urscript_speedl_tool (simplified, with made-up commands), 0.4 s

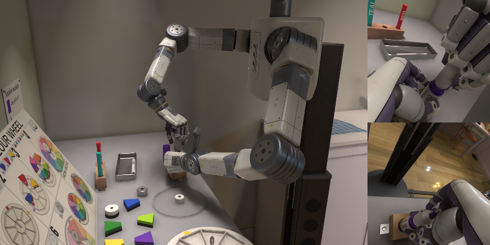R -27 423 1114, -1 100 0, 96 0 -29, 19, tips 15 23 125, 15 71 125, 6 43 74, -10 40 66, -22 39 59. L -26 492 1109, 13 44 89, 99 0 -14, 12, tips 15 -30 123, 15 -68 125, 7 -45 63, -11 -43 56, -22 -42 51. Camera 568, 0 30 95, 100 0 0

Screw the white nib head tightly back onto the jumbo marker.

right: speedl(in_tool([0.001, -0.002, 0.000, 0.00, -0.01, -2.03]), a=5)
right: rq_move(205)
right: set_thumb([0.000, 0.000, 0.000])
right: set_index([0.000, 0.000, 0.000])
right: set_middle([0.000, 0.000, 0.000])
right: set_ring([0.000, 0.000, 0.000])
right: set_little([0.000, 0.000, 0.000])
left: speedl(in_tool([0.000, 0.000, 0.000, 0.00, 0.00, 0.00]), a=5)
left: rq_move(255)
left: set_thumb([0.000, 0.000, 0.000])
left: set_index([0.000, 0.000, 0.000])
left: set_middle([0.000, 0.000, 0.000])
left: set_ring([0.000, 0.000, 0.000])
left: set_little([0.000, 0.000, 0.000])
